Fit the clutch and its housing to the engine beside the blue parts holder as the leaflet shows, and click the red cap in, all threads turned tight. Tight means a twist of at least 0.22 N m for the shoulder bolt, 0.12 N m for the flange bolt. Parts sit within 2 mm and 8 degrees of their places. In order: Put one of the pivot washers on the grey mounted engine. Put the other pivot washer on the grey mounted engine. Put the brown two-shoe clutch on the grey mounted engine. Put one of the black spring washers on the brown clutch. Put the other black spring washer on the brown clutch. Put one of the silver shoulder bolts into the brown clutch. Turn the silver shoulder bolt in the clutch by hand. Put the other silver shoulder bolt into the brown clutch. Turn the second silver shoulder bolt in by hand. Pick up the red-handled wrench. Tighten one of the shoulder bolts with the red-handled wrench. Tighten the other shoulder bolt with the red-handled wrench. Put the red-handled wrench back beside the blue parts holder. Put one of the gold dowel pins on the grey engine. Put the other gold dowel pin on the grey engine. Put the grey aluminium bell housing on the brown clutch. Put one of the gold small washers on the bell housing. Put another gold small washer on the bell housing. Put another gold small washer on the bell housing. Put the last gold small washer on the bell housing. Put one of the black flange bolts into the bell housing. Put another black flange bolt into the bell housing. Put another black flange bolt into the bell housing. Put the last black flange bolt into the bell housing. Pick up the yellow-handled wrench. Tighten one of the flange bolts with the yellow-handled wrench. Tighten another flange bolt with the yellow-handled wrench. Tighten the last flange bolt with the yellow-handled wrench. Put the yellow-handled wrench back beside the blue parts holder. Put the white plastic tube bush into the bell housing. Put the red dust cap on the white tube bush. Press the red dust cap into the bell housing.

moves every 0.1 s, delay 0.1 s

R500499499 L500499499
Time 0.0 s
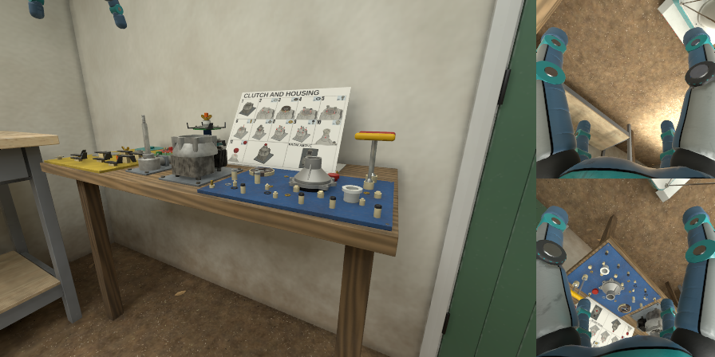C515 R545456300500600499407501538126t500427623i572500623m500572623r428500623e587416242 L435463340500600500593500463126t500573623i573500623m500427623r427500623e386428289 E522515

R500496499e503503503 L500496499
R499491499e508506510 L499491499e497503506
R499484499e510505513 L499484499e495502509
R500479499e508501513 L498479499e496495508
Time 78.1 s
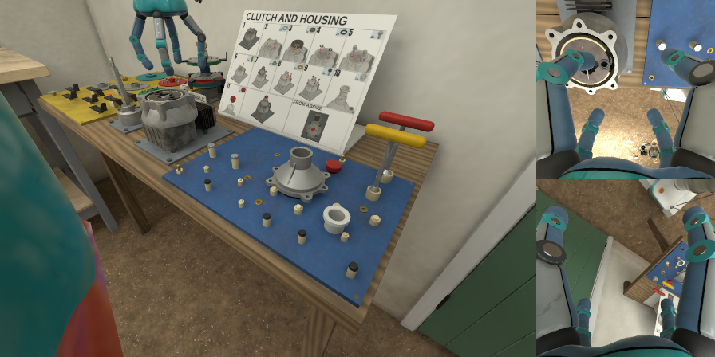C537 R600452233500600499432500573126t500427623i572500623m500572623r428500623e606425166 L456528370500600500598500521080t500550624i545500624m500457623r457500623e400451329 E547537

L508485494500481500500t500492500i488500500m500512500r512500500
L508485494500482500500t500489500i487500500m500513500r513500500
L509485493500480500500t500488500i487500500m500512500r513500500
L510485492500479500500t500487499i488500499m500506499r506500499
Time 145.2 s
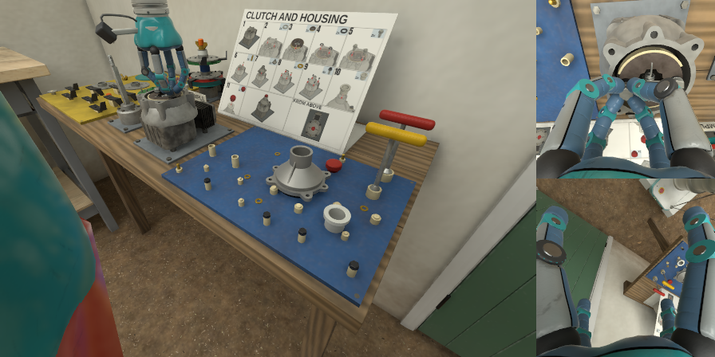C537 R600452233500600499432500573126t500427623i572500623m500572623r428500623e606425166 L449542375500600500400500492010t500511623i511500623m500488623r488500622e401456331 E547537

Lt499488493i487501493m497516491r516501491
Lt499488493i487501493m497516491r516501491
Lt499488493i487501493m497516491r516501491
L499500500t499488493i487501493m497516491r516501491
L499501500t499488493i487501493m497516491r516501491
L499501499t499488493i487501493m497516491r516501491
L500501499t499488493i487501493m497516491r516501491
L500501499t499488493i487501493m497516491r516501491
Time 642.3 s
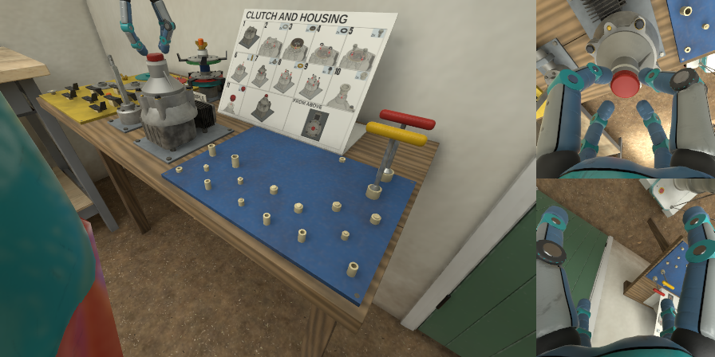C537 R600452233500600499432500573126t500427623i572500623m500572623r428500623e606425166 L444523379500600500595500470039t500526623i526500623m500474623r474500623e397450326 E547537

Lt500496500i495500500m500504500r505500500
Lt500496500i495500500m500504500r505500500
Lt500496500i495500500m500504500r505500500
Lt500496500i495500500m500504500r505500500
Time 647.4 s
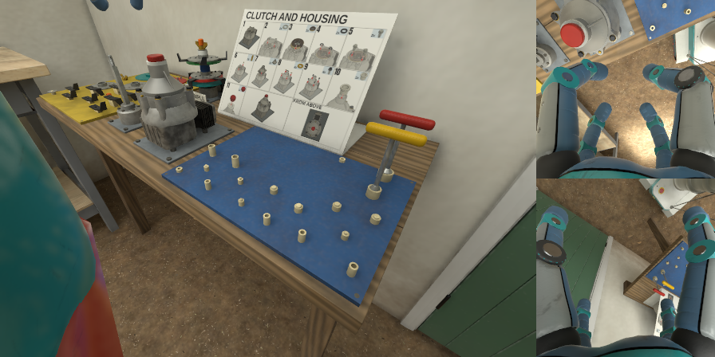C537 R600452233500600499432501573126t500427623i572500623m500572623r428500623e606425166 L445504358500600500595500469050t500531623i532500623m500468623r468500623e388443312 E547537

hold
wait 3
L500500500
hold
hold
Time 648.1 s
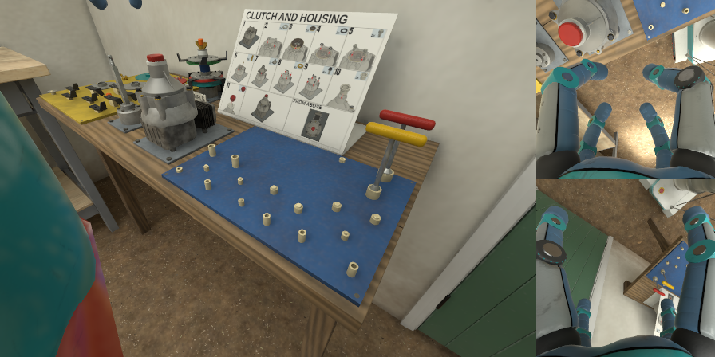C537 R600452233500600499432500573126t500427623i572500623m500572623r428500623e606425166 L445504357500600500595500469050t500531623i532500623m500468623r468500623e388443312 E547537

hold
hold
hold
hold
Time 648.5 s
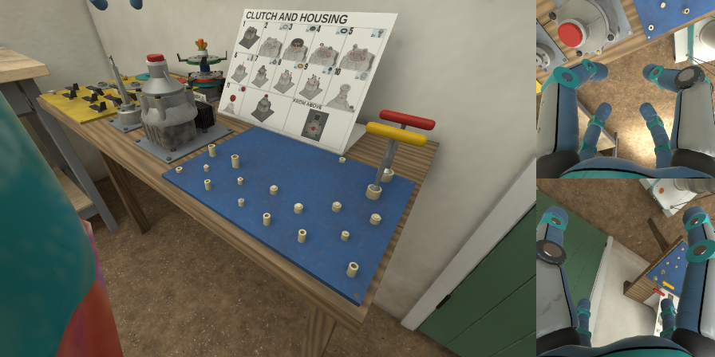C537 R600452233500600499432500573126t500427623i572500623m500572623r428500623e606425166 L445505357500600500595500469050t500531623i532500623m500468623r468500623e388443312 E547537

hold
hold
hold
hold
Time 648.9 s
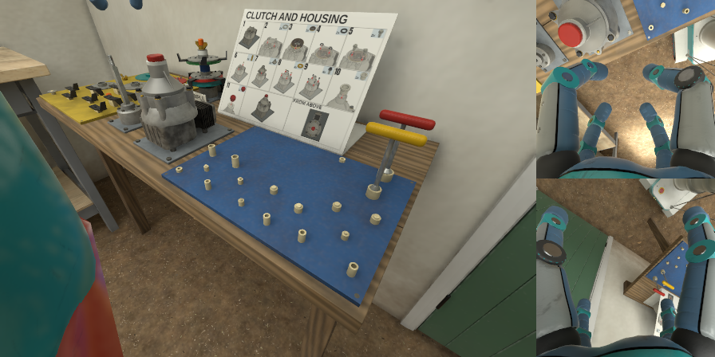C537 R600452233500600499432500573126t500427623i572500623m500572623r428500623e606425166 L445505357500600500595500469050t500531623i532500623m500468623r468500623e388443312 E547537

done
